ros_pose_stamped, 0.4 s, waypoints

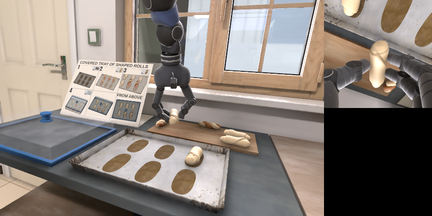R 420 -953 107, 21 -20 -96, 37 92 -11, 27, tips 0 -25 176, 15 25 177, -15 24 177. Base. Camera -160 -711 281, 92 -31 -24, -31 -95 5
pose: {position: {x: 0.4200, y: -0.9529, z: 0.1073}, orientation: {x: 0.179, y: 0.973, z: -0.081, w: 0.125}}
gripper: {position: 0.0269}
thumb: {thumb_x: 0.0000, thumb_y: -0.0252, thumb_z: 0.1757}
index: {index_x: 0.0152, index_y: 0.0249, index_z: 0.1774}
middle: {middle_x: -0.0152, middle_y: 0.0235, middle_z: 0.1771}
base: {forward: 0.0000, left: 0.0000, turn_left: 0.000}

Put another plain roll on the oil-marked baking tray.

pose: {position: {x: 0.3575, y: -0.9059, z: 0.0858}, orientation: {x: 0.321, y: 0.926, z: -0.106, w: 0.169}}
gripper: {position: 0.0123}
thumb: {thumb_x: 0.0000, thumb_y: -0.0197, thumb_z: 0.1737}
index: {index_x: 0.0152, index_y: 0.0200, index_z: 0.1759}
middle: {middle_x: -0.0152, middle_y: 0.0197, middle_z: 0.1758}
